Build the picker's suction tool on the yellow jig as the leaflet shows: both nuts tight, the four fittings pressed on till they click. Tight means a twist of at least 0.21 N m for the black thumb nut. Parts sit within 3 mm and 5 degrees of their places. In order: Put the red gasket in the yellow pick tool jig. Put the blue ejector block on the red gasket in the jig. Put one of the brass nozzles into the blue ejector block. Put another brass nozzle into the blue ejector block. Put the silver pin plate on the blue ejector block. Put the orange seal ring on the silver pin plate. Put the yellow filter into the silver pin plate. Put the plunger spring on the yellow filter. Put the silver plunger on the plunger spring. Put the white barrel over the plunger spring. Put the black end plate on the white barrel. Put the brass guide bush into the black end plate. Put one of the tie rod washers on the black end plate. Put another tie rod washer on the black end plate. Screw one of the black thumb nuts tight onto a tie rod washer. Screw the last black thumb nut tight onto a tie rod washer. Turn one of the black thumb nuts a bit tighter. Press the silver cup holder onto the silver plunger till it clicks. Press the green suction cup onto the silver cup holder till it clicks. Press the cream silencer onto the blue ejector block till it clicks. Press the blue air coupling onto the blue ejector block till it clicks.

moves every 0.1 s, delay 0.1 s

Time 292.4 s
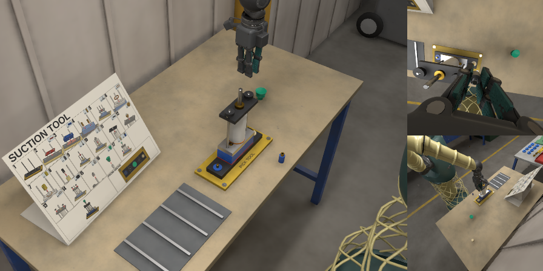C544 R530691519501600501567499574018e621565556

R481482457499494500500
R483487461499495500500e484499482
R487497472499496501500
R493505485
R498505495500499500500
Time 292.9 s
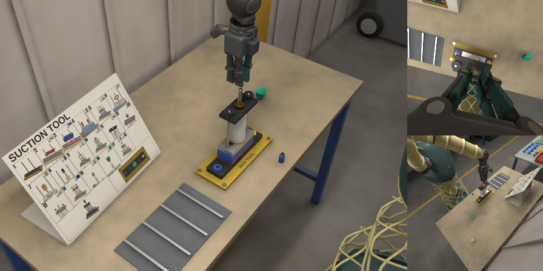C544 R522687502501600500561500579018e613564547

R500502499
hold
hold
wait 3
R503501498
R506503496
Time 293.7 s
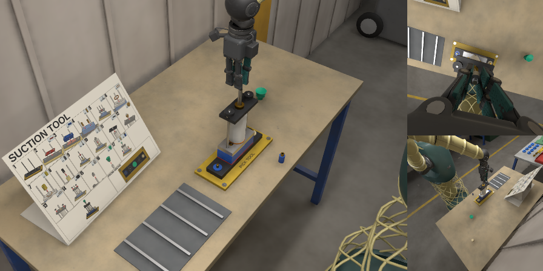C544 R522688502501600500561499580018e612564546

R506503495
R505503496
R503502498
hold
R500499500
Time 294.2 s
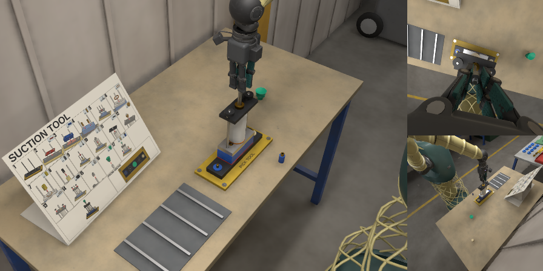C544 R525689500501600501560499580018e613563545

hold
hold
R500502500
R500504500
R500505499
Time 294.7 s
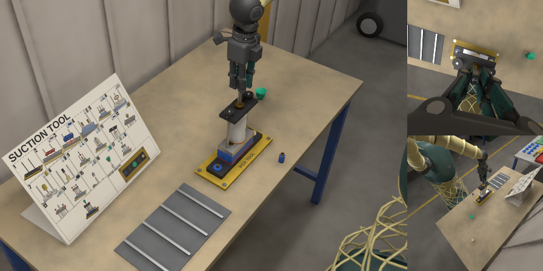C544 R525690500501600500561499580018e612564545

R500505499
hold
hold
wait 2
R500503500
R500505500
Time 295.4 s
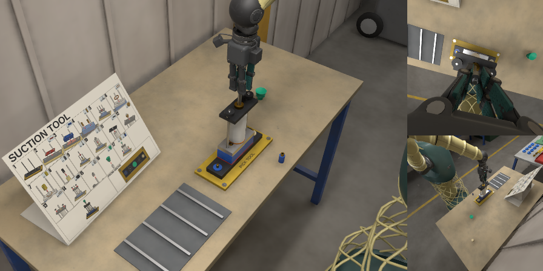C544 R525691500501600500561499580018e611564545

R500507500e497504504
R500507500e497504504
R500507500
R500509500
R500510500500500500500
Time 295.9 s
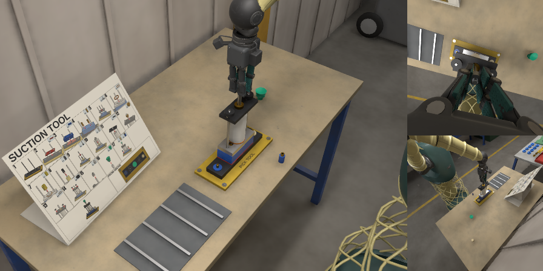C544 R525693500500600500561499580018e610565546

R500509500
hold
R500508500
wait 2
R500506500
R500504500
R500501500
